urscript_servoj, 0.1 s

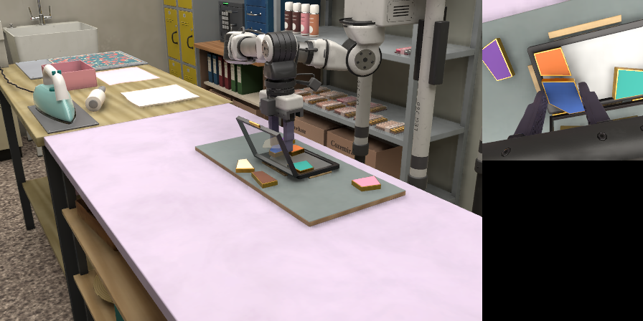R joints 18 96 -80 105 -81 97 -101, 636 281 49, 0 3 -100, -15 99 3, 45. Torso joints 549. Camera 1140 1324 468, -33 -87 -37, -93 37 -3
servoj([0.3176, 1.6792, -1.3891, 1.8360, -1.4137, 1.6904, -1.7544])
rq_move(150)
set_torso([0.549])

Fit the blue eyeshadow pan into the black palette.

servoj([0.3188, 1.6720, -1.3987, 1.8405, -1.4228, 1.6826, -1.7532])
rq_move(156)
